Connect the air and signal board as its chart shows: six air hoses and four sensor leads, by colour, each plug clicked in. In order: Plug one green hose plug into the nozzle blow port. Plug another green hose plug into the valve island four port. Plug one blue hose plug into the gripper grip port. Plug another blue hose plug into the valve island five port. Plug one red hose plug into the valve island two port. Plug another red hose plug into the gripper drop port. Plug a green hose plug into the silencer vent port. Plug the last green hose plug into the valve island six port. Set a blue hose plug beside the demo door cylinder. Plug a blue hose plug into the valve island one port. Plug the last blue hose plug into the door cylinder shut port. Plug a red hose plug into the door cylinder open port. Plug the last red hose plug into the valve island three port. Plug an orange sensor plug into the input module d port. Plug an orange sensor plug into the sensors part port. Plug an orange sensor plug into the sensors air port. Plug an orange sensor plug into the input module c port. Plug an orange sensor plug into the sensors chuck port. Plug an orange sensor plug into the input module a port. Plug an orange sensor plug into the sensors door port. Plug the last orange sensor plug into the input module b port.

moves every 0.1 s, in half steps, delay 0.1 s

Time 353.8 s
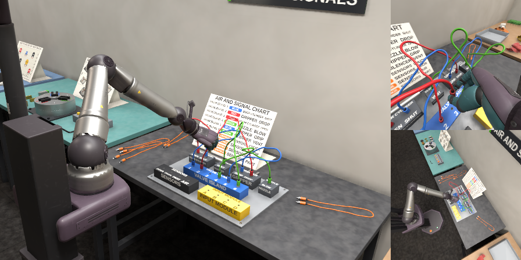C524 R520683625517584551595500468002t519534624i518558625m506545563r490543556l478542551e416590582

R495524497523540488500t501513496i499488496
R496550499520536487500t501510497i500491497
R496576499517528489500
R498592498
R499592496506508497500t501511496i502490496
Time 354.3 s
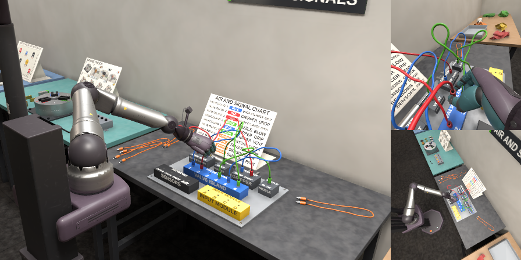C524 R520690625538574556583500444003t518534624i516559625m506545562r490543556l478542551e397619590

R499580496t501512496i502489496
R499562496t500512496
R499544496t500513496i501488496
R499526496i502488496
Rt501514496i502487496
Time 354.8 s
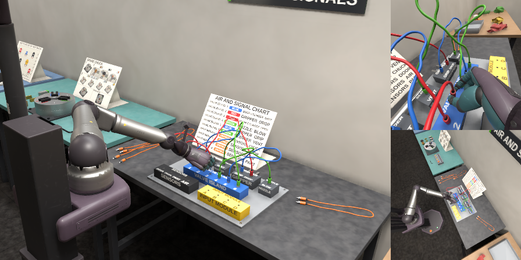C524 R520706625541572556580500441003t518534624i516558625m506545562r490543556l478542551e397635591

hold
Ri502486495
Rt500515495i502485495
hold
Rt501516494i503484494
